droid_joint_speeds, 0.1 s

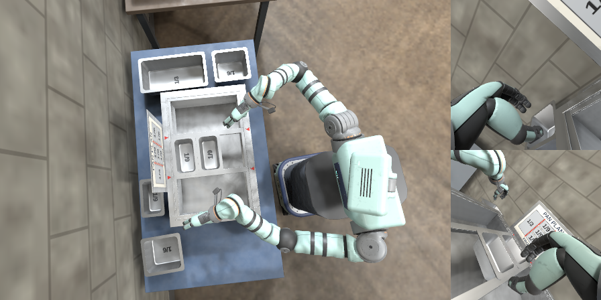R joints 31 70 21 120 104 -86 35, 521 -332 262, 34 16 -93, 84 40 37, 37, tips 13 15 104, 18 64 105, 3 65 105. L joints 86 7 -22 63 12 -96 80, 756 28 232, 49 15 -86, -83 -23 -51, 35, tips 13 -15 104, 17 -63 105, 3 -63 105. Torso joints 146. Base. Camera 595 -74 1349, -2 -14 -99, -98 18 0

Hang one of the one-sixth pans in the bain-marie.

[-0.03, 0.00, 0.04, 0.02, 0.02, -0.01, 0.01, 0.53, 0.000, 0.000, 0.000, 0.000, 0.000, 0.000, 0.000, 0.000, 0.000, -0.01, -0.01, 0.01, 0.05, 0.00, -0.04, 0.00, 0.56, 0.000, 0.000, 0.000, 0.000, 0.000, 0.000, 0.000, 0.000, 0.000, 0.000, 0.175, 0.060, 0.46]
